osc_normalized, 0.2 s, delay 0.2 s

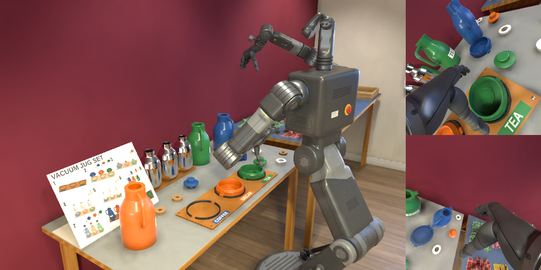R 575 -189 522, 0 0 -100, 100 0 0, 96, tips 15 -12 123, 21 106 124, 4 106 125, -13 107 122, -28 104 102. L 329 45 92, 0 0 -100, -99 16 0, 96, tips 15 28 114, 21 -122 114, 4 -122 115, -13 -123 112, -28 -117 92. Base. Camera -779 1297 811, 73 -61 -33, -65 -76 -2

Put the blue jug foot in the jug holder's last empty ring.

[0.000, 0.000, 0.000, 0.000, 0.000, 0.000, -1.00, 0.000, 0.000, 0.000, 0.000, 0.000, 0.000, 0.000, 0.000, 0.000, 0.000, 0.000, 0.000, 0.000, 0.000, 0.000, -0.002, 0.000, 0.002, 0.007, 0.000, 0.005, -1.00, 0.000, 0.000, 0.000, 0.000, 0.000, 0.000, 0.000, 0.000, 0.000, 0.000, 0.000, 0.000, 0.000, 0.000, 0.000, 0.000, 0.000, 0.000]
